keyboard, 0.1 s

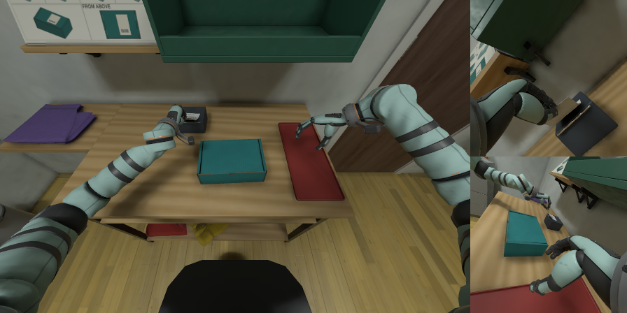R 238 376 344, -27 94 -21, -79 -9 61, 58, tips 13 4 105, 18 75 106, 3 75 106. L -203 403 496, 0 76 65, 0 65 -76, 0, tips 13 -35 103, 17 -43 104, 3 -44 104. Base. Head 0 43. Camera 1313, 0 80 60, 100 0 0

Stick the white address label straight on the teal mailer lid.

L> r15 s10 k1
